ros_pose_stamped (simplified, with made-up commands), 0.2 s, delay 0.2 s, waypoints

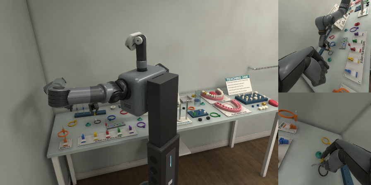R 516 80 965, -12 8 -99, 85 52 -6, 0, tips 14 37 123, 24 56 125, 6 45 63, -14 43 56. L 468 300 1106, -1 1 -100, -35 94 1, 0, tips 24 -43 81, 23 -47 124, 6 -44 75, -13 -40 67. Base. Camera -753 868 1754, 64 -66 -40, -73 -68 -4
right_pose: {position: {x: 0.5164, y: 0.0804, z: 0.9645}, orientation: {x: -0.491, y: -0.869, z: -0.004, w: 0.070}}
right_gripper: {position: 0.0000}
right_thumb: {thumb_x: 0.0140, thumb_y: 0.0373, thumb_z: 0.1226}
right_index: {index_x: 0.0243, index_y: 0.0558, index_z: 0.1250}
right_middle: {middle_x: 0.0056, middle_y: 0.0447, middle_z: 0.0632}
right_ring: {ring_x: -0.0135, ring_y: 0.0426, ring_z: 0.0560}
left_pose: {position: {x: 0.4680, y: 0.2998, z: 1.1065}, orientation: {x: 0.176, y: -0.984, z: -0.004, w: 0.005}}
left_gripper: {position: 0.0000}
left_thumb: {thumb_x: 0.0236, thumb_y: -0.0435, thumb_z: 0.0806}
left_index: {index_x: 0.0235, index_y: -0.0472, index_z: 0.1238}
left_middle: {middle_x: 0.0056, middle_y: -0.0439, middle_z: 0.0749}
left_ring: {ring_x: -0.0131, ring_y: -0.0401, ring_z: 0.0669}
base: {forward: 0.0000, left: 0.0000, turn_left: 0.000}

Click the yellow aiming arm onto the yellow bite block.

right_pose: {position: {x: 0.4273, y: 0.1485, z: 0.9676}, orientation: {x: -0.494, y: -0.867, z: 0.011, w: 0.070}}
right_thumb: {thumb_x: 0.0240, thumb_y: 0.0603, thumb_z: 0.1126}
right_index: {index_x: 0.0223, index_y: 0.0321, index_z: 0.1125}
right_middle: {middle_x: 0.0056, middle_y: 0.0448, middle_z: 0.0633}
right_ring: {ring_x: -0.0133, ring_y: 0.0411, ring_z: 0.0575}
left_pose: {position: {x: 0.4680, y: 0.3001, z: 1.1061}, orientation: {x: 0.176, y: -0.984, z: -0.004, w: 0.004}}
left_thumb: {thumb_x: 0.0237, thumb_y: -0.0443, thumb_z: 0.0801}
left_index: {index_x: 0.0237, index_y: -0.0474, index_z: 0.1244}
left_middle: {middle_x: 0.0056, middle_y: -0.0441, middle_z: 0.0749}
left_ring: {ring_x: -0.0130, ring_y: -0.0398, ring_z: 0.0672}
